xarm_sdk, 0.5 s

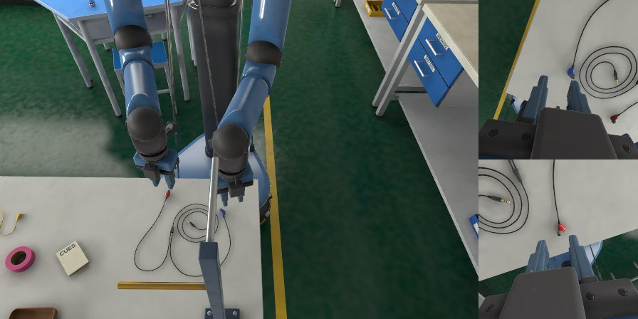R 496 -18 79, 0 0 -100, -5 -100 0, 31. L 515 173 81, 0 1 -100, 45 -89 -1, 31. Base. Camera 923 250 786, -60 -9 -79, -16 99 1
right.set_servo_cartesian([495.7, -17.8, 79.5, -179.9, 0.3, -2.7])
right.set_gripper_position(284)
left.set_servo_cartesian([514.5, 172.7, 81.2, -179.5, 0.0, 26.9])
left.set_gripper_position(279)
base.move(0.0, 0.0, 0.0)

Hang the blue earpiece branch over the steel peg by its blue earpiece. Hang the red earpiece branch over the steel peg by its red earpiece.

right.set_servo_cartesian([493.1, -24.4, 71.3, -180.0, 0.2, -2.7])
left.set_servo_cartesian([523.6, 145.2, 73.0, -180.0, -0.1, 28.8])
base.move(0.1, -0.1, 0.0)
